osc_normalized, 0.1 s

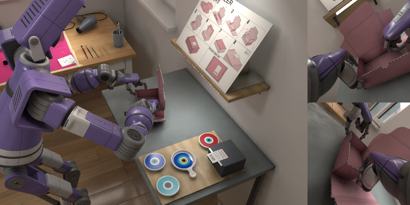R 539 -35 816, 31 -1 -95, 58 79 18, 0, tips 16 42 106, 18 56 109, 6 45 61, -10 43 56. L 531 134 856, 36 -7 -93, -91 18 -37, 34, tips 14 -17 124, 12 -86 124, 6 -45 65, -10 -42 58. Base. Camera 45 -1029 1891, 33 67 -66, 90 -44 0

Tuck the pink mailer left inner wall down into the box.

[0.000, 0.000, 0.000, 0.000, 0.000, 0.000, 1.00, 0.000, 0.000, 0.000, 0.000, 0.000, 0.000, 0.000, 0.000, 0.000, 0.000, 0.000, 0.000, 0.000, 0.000, 0.000, 0.000, 0.000, 0.000, 0.61, 0.000, 0.000, 0.000, 0.000, 0.000, 0.000, 0.000, 0.000, 0.000, 0.000, 0.000, 0.000, 0.000, 0.000, 0.000]
